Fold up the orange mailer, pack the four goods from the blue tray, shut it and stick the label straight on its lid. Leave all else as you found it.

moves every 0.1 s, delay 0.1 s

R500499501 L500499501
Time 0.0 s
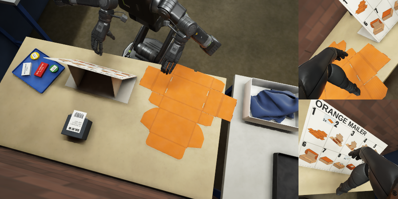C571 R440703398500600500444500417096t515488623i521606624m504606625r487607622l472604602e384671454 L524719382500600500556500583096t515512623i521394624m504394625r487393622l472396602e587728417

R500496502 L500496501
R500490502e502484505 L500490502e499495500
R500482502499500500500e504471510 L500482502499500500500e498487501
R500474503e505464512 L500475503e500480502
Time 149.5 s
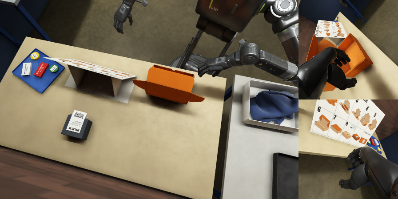C571 R461719442500600500433500426062t515508624i521585626m504586625r487586622l472588609e496669537 L577711361489598481596505472052t515486624i521420625m504419625r488419621l473417609e679681344

L556494478
L557494477
L557496476500502499500
L556498475500505498500
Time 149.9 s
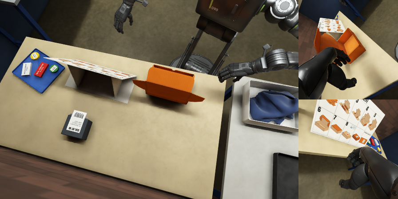C571 R461719442500600500433500426062t515508624i521585626m504586625r487586622l472588609e496669537 L601709352489598482596505472052t515486624i521420625m504419625r488419621l473417609e706667361

L555499475501507498500
L555500474501509497500e517481530
L556501474501511497500
L555502474500512497500
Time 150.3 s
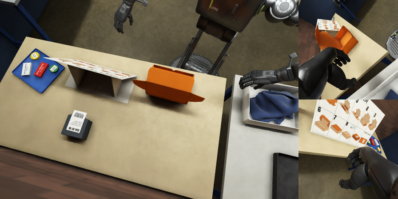C571 R461719442500600500433500426062t515508624i521585626m504586625r487586622l472588609e496669537 L626708343490598483593503463052t515486624i521420625m504419625r488419621l473417609e717654378

L555503475500511497500
L551502476501510497500
L532501485501507498500
L511501494
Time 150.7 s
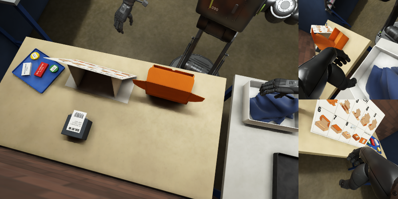C571 R462719442500600500433500426062t515508624i521585626m504586625r487586622l472588609e496669536 L649709333490598485586501449052t515486624i521420625m504419625r488419621l473417609e719651384

hold
hold
hold
hold
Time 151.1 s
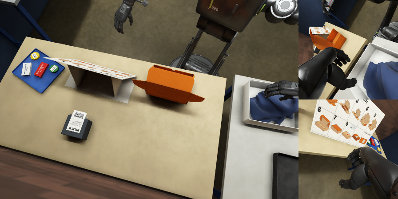C571 R461719442500600500433500426062t515508624i521585626m504586625r487586622l472588609e496669536 L652709331490598485585501447052t515486624i521420625m504419625r488419621l473417609e719652383

L499500499
L499500498
hold
hold
hold
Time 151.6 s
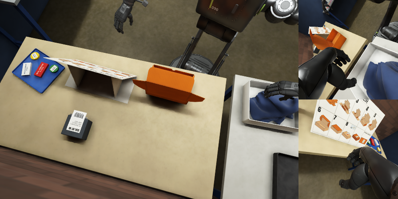C571 R462719442500600500433500426062t515508624i521585626m504586625r487586622l472588609e496669536 L652709331490598485585500447052t515486624i521420625m504419625r488419621l473417609e719652383

B500499500
B501495501
B502489503
R498501500 B504482505
L496498501500500499500 B505476507
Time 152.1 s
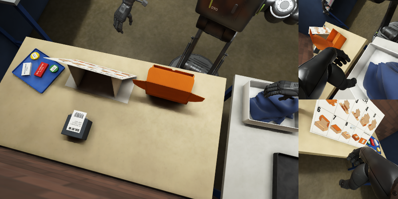C571 R460718442500600500433500426062t515508624i521585626m504586625r487586622l472588609e494669537 L651710332490598486585501447052t515486624i521420625m504419625r488419621l473417609e717652384

B506470508
B507465509
B508460510
L499500499 B509456512
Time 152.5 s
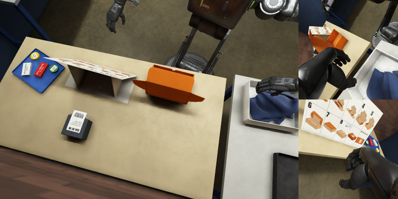C571 R446719444500600500435500424062t515508624i521585626m504586625r487586622l472588609e475669540 L640709339491599485586500450052t515486624i521420625m504419625r488419621l473417609e703652394

B510451513
B511447514
B512442515
B512440516
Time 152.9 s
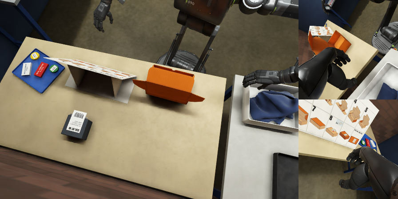C571 R429719445500600500438500422062t515508624i521585626m504586625r487586622l472588609e457669541 L626709346492599485588500453052t515486624i521420625m504419625r488419621l473417609e689652403

B513436517
B514434517
B514432518
B514430519
